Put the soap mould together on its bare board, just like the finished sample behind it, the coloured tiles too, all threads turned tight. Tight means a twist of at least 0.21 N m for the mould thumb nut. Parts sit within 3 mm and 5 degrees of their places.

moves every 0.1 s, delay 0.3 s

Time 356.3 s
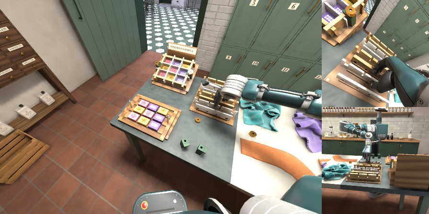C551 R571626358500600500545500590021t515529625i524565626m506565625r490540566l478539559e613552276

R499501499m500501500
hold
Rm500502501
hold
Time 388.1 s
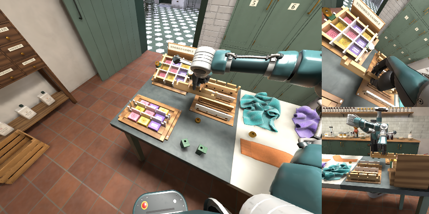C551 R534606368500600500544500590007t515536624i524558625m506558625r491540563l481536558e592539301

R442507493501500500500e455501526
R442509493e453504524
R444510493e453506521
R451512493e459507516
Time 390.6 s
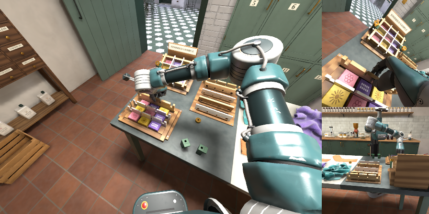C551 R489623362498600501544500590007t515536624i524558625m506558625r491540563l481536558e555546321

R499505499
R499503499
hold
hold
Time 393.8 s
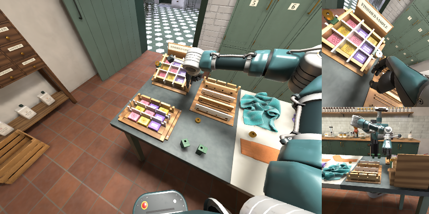C551 R541612384499600501544500590021t515529624i524565625m507565626r491540566l479539560e589543304

R553507520e509509494
R554507520e507511496
R554508520e504511498
R553507520
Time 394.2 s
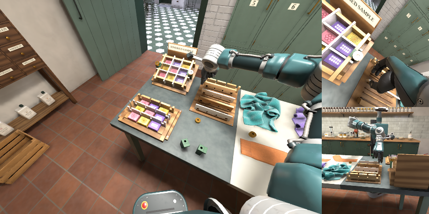C551 R565615394499600500544501590021t515529624i524565625m507565626r491540566l479539560e594546300

R549508519500500499500
R543509517
R531510512
R520509507
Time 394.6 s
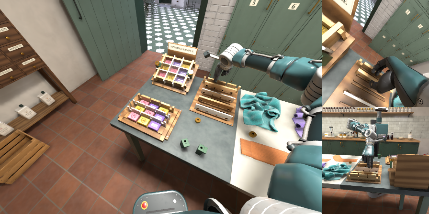C551 R584617402499600500544501590021t515529624i524565625m507565626r491540566l479539560e595550300

R509506503
R502502500
R499500499
hold
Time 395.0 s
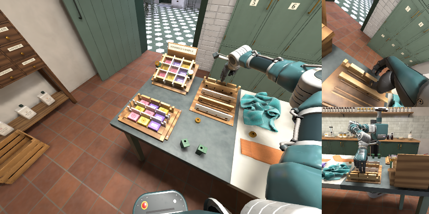C551 R594621406500600499544501590021t515529624i524565625m507565626r491540566l479539560e593554302

R499500499
hold
hold
hold
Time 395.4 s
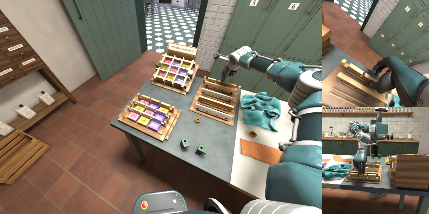C551 R595622406500600500544500590021t515529624i524565625m507565626r491540566l479539560e593555302

hold
hold
R499498498
hold
R499498498
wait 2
R500502499
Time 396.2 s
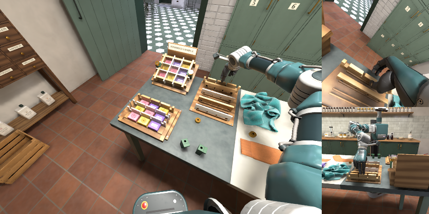C551 R594621406500600500544500590021t515529624i524565625m507565626r491540566l479539560e593554302

R501507499
R501511499
R500513499
R499510499e495504503
R499507498
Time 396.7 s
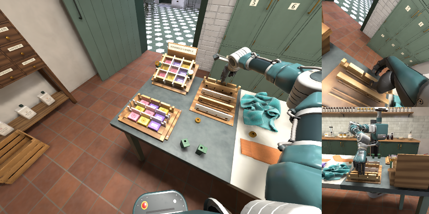C551 R595624406500600500544500590021t515529624i524565625m507565626r491540566l479539560e593556302

R499502498
hold
hold
hold
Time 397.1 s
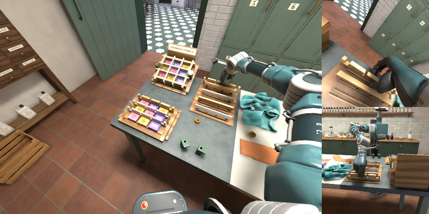C551 R595629406500600500544500590021t515529624i524565625m507565626r491540566l479539560e592557303

R499499499t500505500i500495500m500494500
R499500499
Rt500505500i500495500m500494500
Rt500505500i500495500m500494499
Ri500495500m500494499
Rt500499500i500495500m500499499
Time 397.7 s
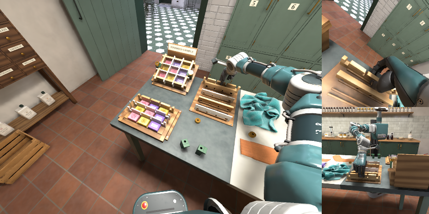C551 R595629406500600500544500590011t515533624i524560625m507559626r491540566l479539560e592558303

R499499498t500504499i499499500m499498499
Rt501511497i499497499m499496498r499500499l500500498
Rt501517495i498495498m499494498r500500497l500500497
Rt502517495i498493497m500492497l501500497
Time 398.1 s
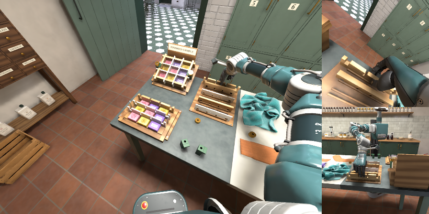C551 R595629406500600500544500590010t515532625i524557626m507557625r491540566l479539560e592558303

Ri498492497r500500497l501501497
Rm500491496l502498499
Rl501499500
hold
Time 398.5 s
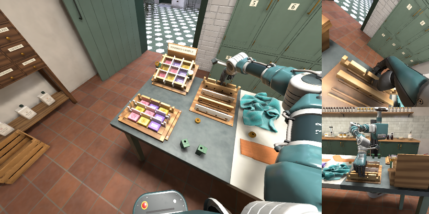C551 R595629406500600500544500590007t515535625i523557626m507557626r490540562l480539556e592558303

Rm499493497l501499501
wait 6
R499487498
R498474498
R492458495
R485451490
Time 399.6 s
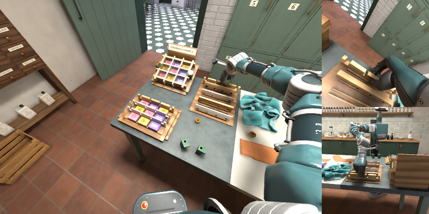C551 R595628406500600500544500590007t515535625i523557626m507557626r490540562l480537557e592557303

R475449484e509475488
R468453480e507475489
R463455477500500500500e507478488
R462456476e505481490
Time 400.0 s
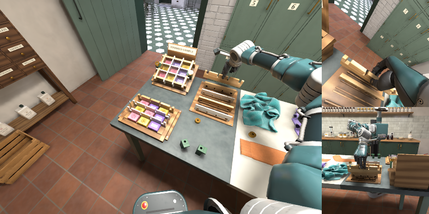C551 R590610403500600500544500590007t515535625i523557626m507557626r490540562l480537557e596549299

R460462475e503484492
R457471473e501486494
R452484470e499490498
R449496468e498494500
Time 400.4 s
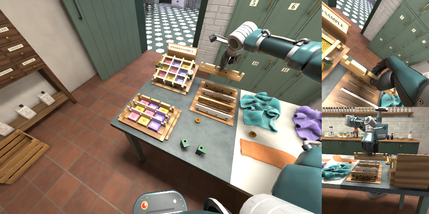C551 R575592394500600501544499590007t515535625i523557626m507557626r490540562l480537557e599540294

R447503467e495494503
R447505467e492494506
R447506467500500500500e489494509
R447506467e486494512
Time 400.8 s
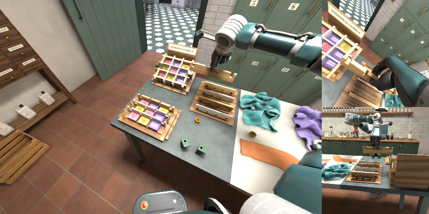C551 R553589380500600501544499590007t515535625i523557626m507557626r490540562l480537557e598536293

R448506467e483493514
R448507467e479494517
R448508468e475494519
R448508468e471494520
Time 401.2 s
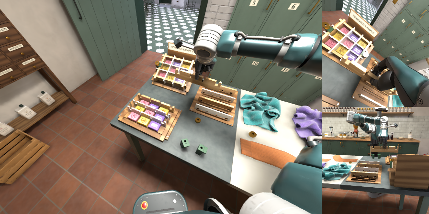C551 R535592368500600501544499590007t515535625i523557626m507557626r490540562l480537557e593533298

R449509467500500500500e469494520
R449509467e464495521
R449509468e460497521
R449510468e456497520
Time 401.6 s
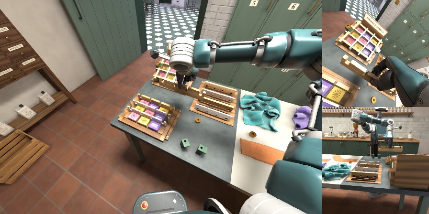C551 R515596355500600501544499590007t515535625i523557626m507557626r490540562l480537557e581530306

R449511468500500500500
R449512468
R451519469
R454525471
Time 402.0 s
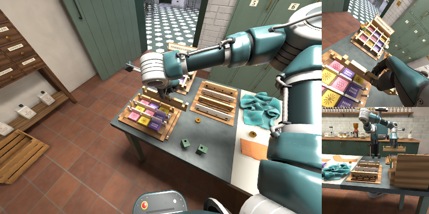C551 R495600343500600501544499590007t515535625i523557626m507557626r490540562l480537557e563529314

R461530475e451516510
R468531479
R480528487
R491522493
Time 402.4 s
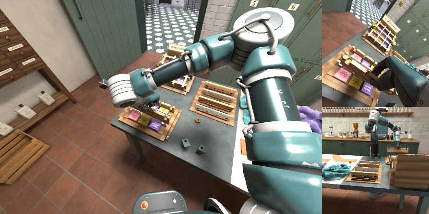C551 R475611330500600501545499590007t515535625i523557626m507557626r490540562l480537557e543534320

R498513498
R499505499
hold
R499500499
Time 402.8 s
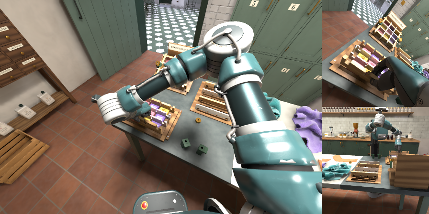C551 R471619328499600501544500590007t515535625i523557626m507557626r490540562l480537557e535540321

hold
R500500499
R500499499501500500500
hold
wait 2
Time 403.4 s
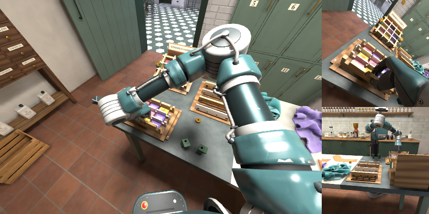C551 R471620328499600501544500590007t515535625i523557626m507557626r490540562l480537557e535540321

R499500499
hold
R499501499
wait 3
R499501499499499499500
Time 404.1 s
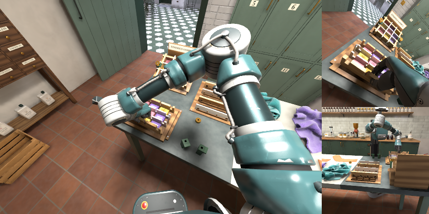C551 R471620328499600501544499590007t515535625i523557626m507557626r490540562l480537557e535540321

R499503499498498498500
R499505499
R500506499
R500508499
R499509499
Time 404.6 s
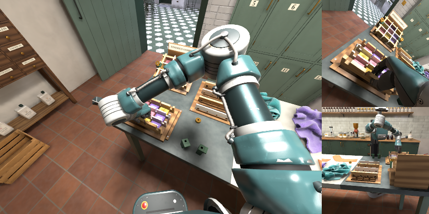C551 R471621328501600499543500590007t515535625i523557626m507557626r490540562l480537557e534541322

R499509499
R499508499
R500506499
R499505499
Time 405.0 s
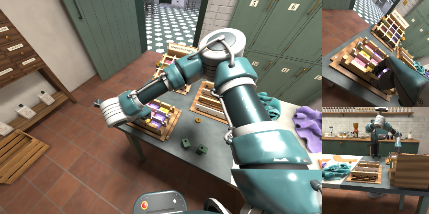C551 R471624328501600499543500590007t515535625i523557626m507557626r490540562l480537557e534543322

R499503499
R499502499
hold
hold
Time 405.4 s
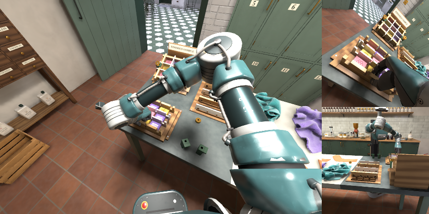C551 R471627328501600499543500590007t515535625i523557626m507557626r490540562l480537557e533545322

Rt501508498i499496499m500496499l500499501
Rt501500500i500499500m500499500l500500501
R500500499t500499500i500501500m500501500l500501500
Rt500498500i500502500m500502500l500501499
Rt500498500i500503500m500503500
R499497498t500498500i500503500m500503500
R499488499t500495499i500506499m500507499r500500502l500500501e500489498
R501478500t500497499m500505499
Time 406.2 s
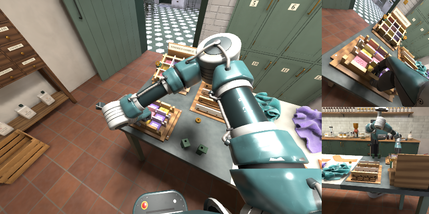C551 R471627328501600499543500590012t515532625i523559626m507559626r490540562l479537557e534545322

R509473501l500501501
R520474503r500500502l500501501
R535477506r500500502
R547481509l500501501
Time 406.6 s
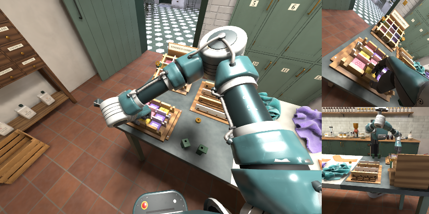C551 R474619328501600500543500590021t515529624i523565625m507565625r490540564l479538558e536540321

R554484511l500501501e560488487
R555486511r500500501e560489482
R554489510e559492478
R554493510500501500500e559498475
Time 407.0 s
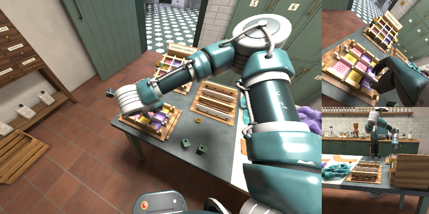C551 R493611333501600500543500590021t515529624i523565625m507565625r490540566l479539559e556534318

R554499511e557504472
R555504511e555509469
R555508511e551513467
R555510510500500500500e550515463
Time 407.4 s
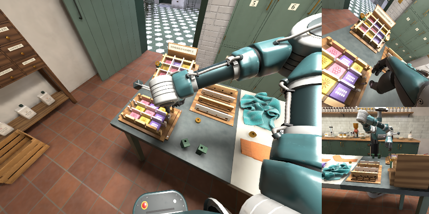C551 R515609338500600500543500590021t515529624i523565625m507565625r490540566l479539559e579533308

R554511510e546519461
R554512510e543528459
R553513511500501500500
R553514511
